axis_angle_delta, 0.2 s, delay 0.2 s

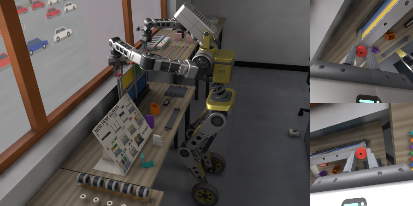R 561 -202 353, 26 0 -97, 0 -100 0, 29. L 557 237 338, 0 -1 -100, -87 -50 0, 29. Base. Camera -246 1697 1055, 31 -81 -50, -94 -34 -4

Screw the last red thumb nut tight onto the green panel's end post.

right position: 0.2 -0.1 -0.7; rotation: -0.01 1.00 0.00 0.5; gripper: 2.0
left position: 0.0 0.0 -0.2; rotation: 0.87 0.26 -0.42 0.1; gripper: 2.0
